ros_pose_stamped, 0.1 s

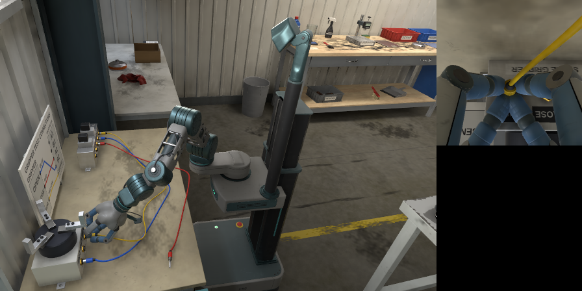R 659 329 62, 69 4 -73, 47 74 48, 7, tips 0 -18 155, 19 0 156, 0 9 151, -8 0 150. Base. Camera 417 1074 928, -20 -80 -56, -98 19 7
pose: {position: {x: 0.6585, y: 0.3290, z: 0.0616}, orientation: {x: 0.327, y: 0.870, z: 0.149, w: 0.338}}
gripper: {position: 0.0072}
thumb: {thumb_x: 0.0000, thumb_y: -0.0176, thumb_z: 0.1548}
index: {index_x: 0.0194, index_y: 0.0000, index_z: 0.1557}
middle: {middle_x: 0.0000, middle_y: 0.0087, middle_z: 0.1508}
ring: {ring_x: -0.0083, ring_y: 0.0000, ring_z: 0.1505}
base: {forward: 0.0000, left: 0.0000, turn_left: 0.000}

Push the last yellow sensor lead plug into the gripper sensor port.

pose: {position: {x: 0.6689, y: 0.3291, z: 0.0636}, orientation: {x: 0.328, y: 0.867, z: 0.154, w: 0.343}}
gripper: {position: 0.0000}
thumb: {thumb_x: 0.0000, thumb_y: 0.0064, thumb_z: 0.1388}
index: {index_x: -0.0194, index_y: 0.0000, index_z: 0.1269}
middle: {middle_x: 0.0000, middle_y: -0.0171, middle_z: 0.1299}
ring: {ring_x: 0.0175, ring_y: 0.0000, ring_z: 0.1296}
base: {forward: 0.0001, left: 0.0000, turn_left: 0.000}
